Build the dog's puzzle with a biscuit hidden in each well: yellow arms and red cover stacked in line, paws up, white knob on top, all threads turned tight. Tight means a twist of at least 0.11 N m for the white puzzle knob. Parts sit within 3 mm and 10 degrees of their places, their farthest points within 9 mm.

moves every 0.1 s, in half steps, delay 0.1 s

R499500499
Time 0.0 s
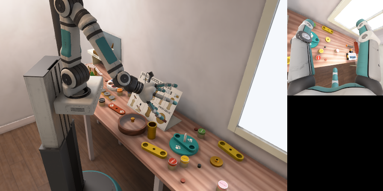C531 R529645481586550511507509401158t500410647i585472647m553573647r447573647l415472647e415540508

R502504496500500503500t500504500i496501500m498497500r502497500l504501500
R508510490500500506500t500507500i493502500m496494500r504494500l507502500
R516520485500500508500t500510500i491503500m494492500r506492500l509503500
R522530480499500511500t500510500i491503500m494492500r506492500l509503500
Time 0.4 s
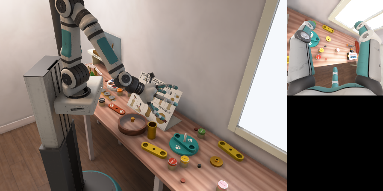C531 R530647480585552511507509401152t500416647i580474647m550568647r450568647l420474647e416540508

R525536474498500515500t500509500i490503500m494492500r506492500l510503500
R525538474498500515500t500506500i490504500m494491500r506491500l510504500
R524538476498502515500t500505500i490504500m494491500r506491500l510504500
R521538476498502515500t500505500i490504500m494491500r506491500l510504500
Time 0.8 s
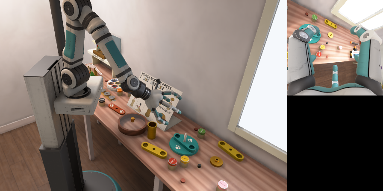C531 R536655475579561510506509401128t500427647i568478647m542558647r458558647l432478647e425542503

R521538476498500515500t500506500i490503500m494491500r506491500l510503500
R521540476498500515500t500507500i489503500m493491500r507491500l511503500
R521540476498502515500t500508500i489503500m493491500r507491500l511503500
R520540477498502515500t500509500i489503500m493491500r507491500l511503500
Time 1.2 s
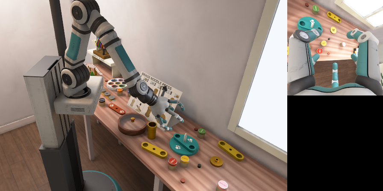C531 R540664470571570509505508400105t500434647i556482647m535547647r466547647l444482647e435544497

R518540478498500515500t500509500i489504500m493491500r507491500l511504500
R517542477498500515500t500509500i489504500m493491500r507491500l511504500
R517542477498502515500t500509500i489504500m493490500r507490500l511504500
R515542478498502515500t500510500i489504500m493490500r507490500l511504500
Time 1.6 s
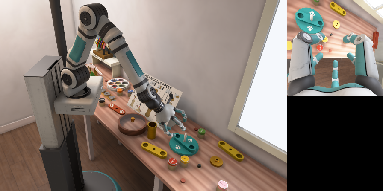C531 R545674465562578507504507400080t500445647i543486647m526537647r474537647l457486647e444549493

R514542479498500515500t500510500i489504500m493490500r507490500l511504500
R514542479498500515500t500511499i488504499m493490499r507490499l512504499
R514544479499500514500t500511499i494502499m496495499r504495499l506502499
R514544479498500515500t500511500i494502500m496495500r504495500l506502500
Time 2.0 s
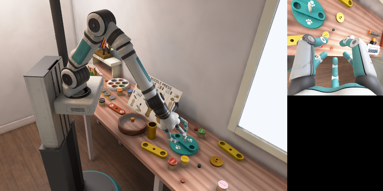C531 R549684460552585506502506400050t500460646i529491647m518524647r482524647l471491647e455556488

R512544478498502515500t500511500m498497500r502497500
R512544478498502515500t500506500i499500500m499499500r501499500l501500500
R511544479499500517500t500509497i485504494m491488494r509488494l515504494
R511544479499500517500t500501500i499500500m500499500r500499500l501500500
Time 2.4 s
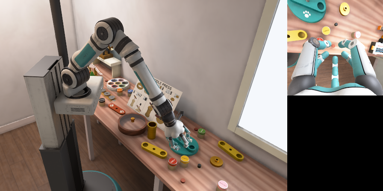C531 R551693456543590505501505400040t500470646i526492647m516522647r484522647l474492647e461561485

R511544479498500515500t500501500i501500500m501500500r500501500l499500500
R511544479496500517500t500507498i493502497m496494497r504494497l507502497
R509544481498500518500t500500501i503499501m502503501r498503501l497499501
R509544481498502518500t500500501i499500500m500501500r500500501l501500500
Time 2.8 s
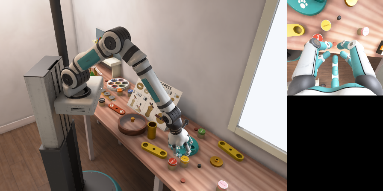C531 R554705451529596504501504400026t500476645i519494644m512516644r489516644l481494644e471572480

R509544481496502517500i507498503m504506503r496506503l493498503
R511542479496500517500
R508540479498500518500i503499501l497499501
R508538479498500518500r499501500
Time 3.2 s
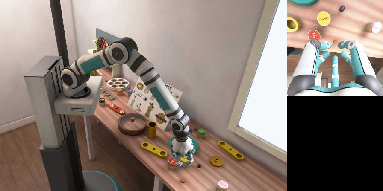C531 R556714446516599502500502400036t500473646i525492647m515521647r485521647l475492647e478583478

R509534481498502518500
R511530482498502518500
R508522485498500515500
R505514488497500511500
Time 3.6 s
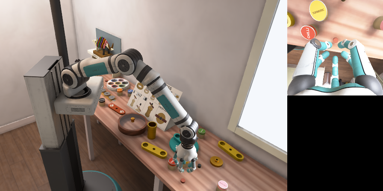C531 R558721442504600501499501400037t500473647i525492647m516521647r485521646l475492647e483592476

R502506493498500507500
hold
R499500501
hold
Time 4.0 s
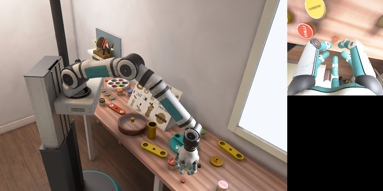C531 R558722441499600500499500400037t500473647i525492647m516521647r485521646l475492647e485597476

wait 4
R497496500
hold
R496496501
hold
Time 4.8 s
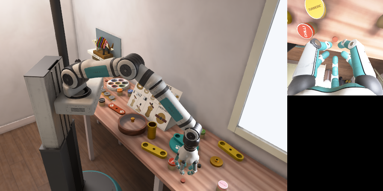C531 R558722441499600500499500400037t500473647i525492647m516521647r485521646l475492647e485597476

hold
R497524500
R497552500
R497570500
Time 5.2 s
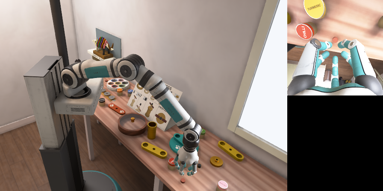C531 R558726441499600500499500400037t500473647i525492647m516521647r485521646l475492647e485598476

R500570500
R497558500500500497500
R496544501
R497528500
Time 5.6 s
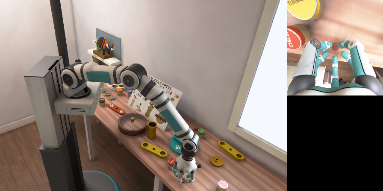C531 R558739441500600500499500400037t500473647i525492647m516521647r485521646l475492647e488609474

R499518501
R500506500
hold
hold
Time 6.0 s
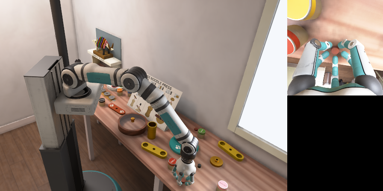C531 R558743441500600500499500400037t500473647i525492647m516521647r485521646l475492647e489612474

hold
Rt500503500i497501500m498497500r502497500l503501500
Rt500507500i495501500m497496500r503496500l505501500
Rt500505500m497496500
Rt500505500i495502500m497495500r503496500l505502500
Rt500505500i495502500m497495500r503496500l505502500
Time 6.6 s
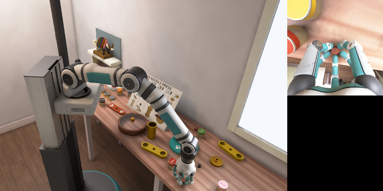C531 R558743441500600500499500400027t500479647i521493647m513518647r487518647l479493647e489612474

Rt500502500i498501500m498498500r502498500l502501500
Rt500502499i497501498m498497498r502497498l503501498
Rr501498499
R499494501i498501499l502501499
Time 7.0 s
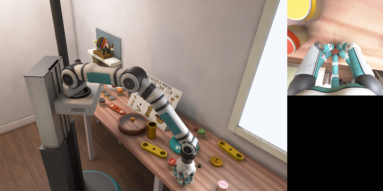C531 R558743441500600500499500400021t500482646i518494646m511515647r489515646l482494646e489612474

R499486501
R497468503
R497448503r501499499
R502428511
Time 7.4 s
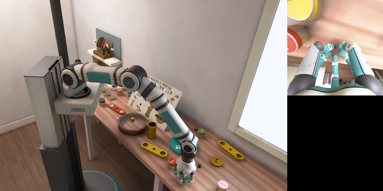C531 R558739441500600500499500400021t500482646i518494646m511515646r489515646l482494646e488607474

R507414526
R515412543i498500499
R522424563
R528444582501498501500
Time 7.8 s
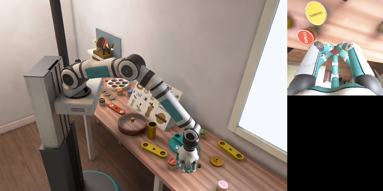C531 R560724446501600500499500400021t500482646i518494646m511515646r489515646l482494646e486597478

R532462592l502500499
R533478597500498500500
R535488598500498500500
R536494600
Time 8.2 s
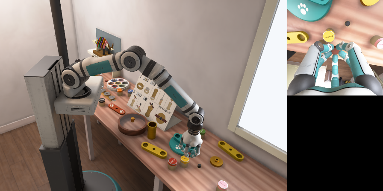C531 R568715467500600500501500400021t500481646i517494646m511515646r489515646l483494646e488592491

R534498601
R533498594500498500500
R530498584
R522498566
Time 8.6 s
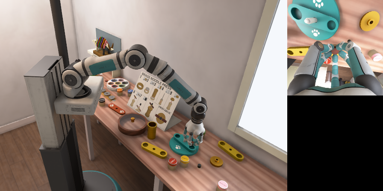C531 R576714488500600499502499400021t500481646i517494646m511515646r489515646l483494646e492596501

R516498548
R510498529501498499500
R502498511
hold
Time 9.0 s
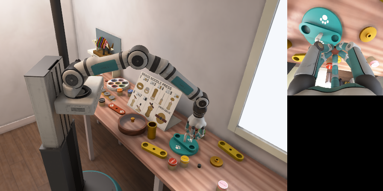C531 R579715497500600500503500400021t500481646i517494646m511515646r489515646l483494646e493597504

hold
hold
R499500499
hold
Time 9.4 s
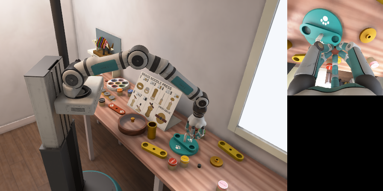C531 R579715497500600500503500400021t500481646i517494646m511515646r489515646l483494646e493597504

hold
hold
hold
hold
R497498497
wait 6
R496522498
R497548500
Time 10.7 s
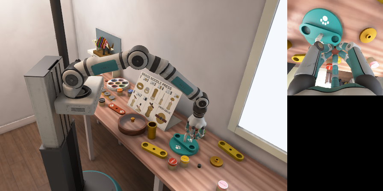C531 R579715497500600500503500400021t500481646i517494646m511515646r489515646l483494646e493598504

R499564499
R501564499
R499554499
R496540498
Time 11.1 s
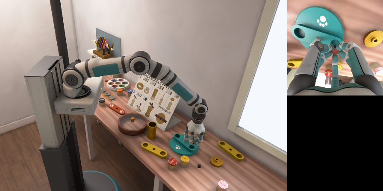C531 R579727497500600500503500400021t500481646i517494646m511515646r489515646l483494646e495606504

R497526500
R497518500i499500500m500499500l501501500
R499508499t500501500r501500500
R499502499t500499500i501500500m500501500r500501500l499500500
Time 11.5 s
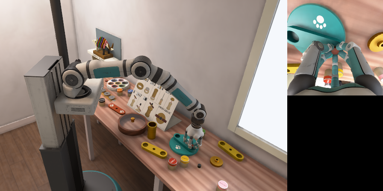C531 R579734497500600500503500400021t500481646i518494646m511515646r489515646l483494646e497611504

Rr499501500
R497500500t500499500i501500500m500501500l499499500
Rt500498500i501499500m501501500r499501500l499499500
Rt500496500i504499500m502503500r498503500l496499500
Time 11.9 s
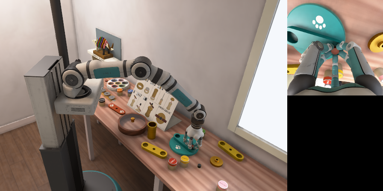C531 R579735497500600500503500400023t500480646i519494646m511516646r489516646l482494646e497612504

Rt500493500i507498500m504506500r495506500l493498500
R497496497t500492500i508498500m505507500r495507500l491497500
R497486497
R499476499i504499500r498503501l496499500
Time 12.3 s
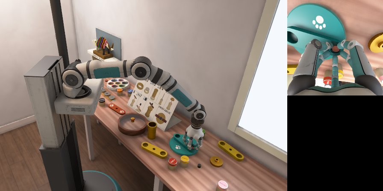C531 R579735497500600500503500400037t500473646i525492646m515521646r484522646l475492646e497611504

R497478500
R497488500m501501500
hold
hold
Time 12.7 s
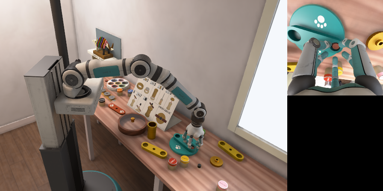C531 R579731497500600500503500400042t500471646i528491646m517524646r483524647l472491646e496609504

hold
R497484500t500503500i497501500m498498500r502498500l503501500
R496466498t500502499i498501499m499498499r502497498l502501499
R493444501500496500500t500501500i499500500m500499500r501499500l501500500
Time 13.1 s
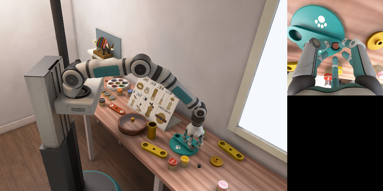C531 R579729497500600500503500400040t500472646i527491646m517523646r484523647l473491646e496608504

R485428508500490500500t500501500i499500500m499499500r501498500l501500500
R468420521500484500500t500501500i499500500m499499500r501498500l501500500
R446420535500482500500t500499500i501500500m500501500r500499500l499500500
R427436547500480500500t500501499i498501499m499498499r501498499l502501499
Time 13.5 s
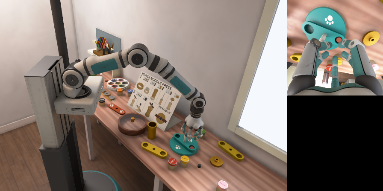C531 R574715500500600500511500401036t500473646i526492646m516522646r485521646l474492646e492595505

R416454554501480501500t500500501i500500501m500500501r499501500l500500501
R411474559501480501500t500501500i499500500m499499500r501499500l501500500
R409486560500480500500i499500500m499499500r501499500l501500500
R408494562499480501500i500500501m500500501r499501500l500500501
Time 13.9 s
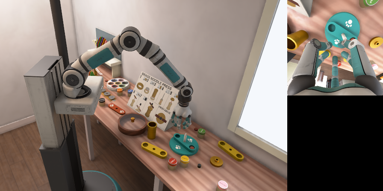C531 R557706513501600500526500403036t500474646i525492646m516521646r485520646l475492646e482577511

R406496560500480503500i500500501m500500501l500500501
R406498560501480501500
R406498560501480501500t500499501
R406498560501480501500m500500499
